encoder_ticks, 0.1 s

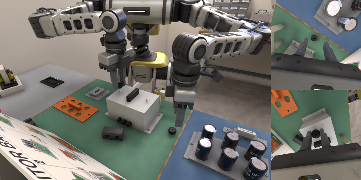R joints 86 15 -83 98 -93 96 -158, 400 -1 120, 0 0 -100, -87 49 0, 25. L joints 74 42 -73 93 -102 96 141, 482 208 78, 0 0 -100, 100 5 0, 46. Torso joints 387. Base. Camera 863 171 408, -82 -20 -54, -22 97 -2
3025,2224,1100,3164,987,3140,246,25,2890,2528,1212,3104,889,3141,3653,46,387,0,0,2048

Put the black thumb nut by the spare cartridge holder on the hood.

3016,2225,1090,3165,977,3129,197,0,2890,2528,1212,3104,889,3141,3653,46,387,0,0,2048
